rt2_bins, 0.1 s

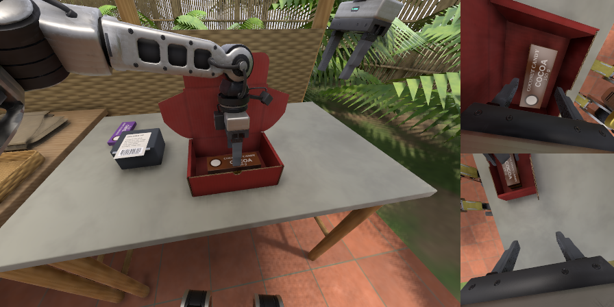R 562 -233 1042, -4 16 -99, 97 22 0, 73. L 441 10 864, -9 -2 -100, -97 -21 9, 73. Base. Head 3 41. Camera 124 4 1136, 75 4 -66, 5 -100 0

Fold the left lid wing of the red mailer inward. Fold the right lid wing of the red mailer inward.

0 128 128 128 128 128 128 85 128 128 128 128 128 128 86 128 128 128 128 128
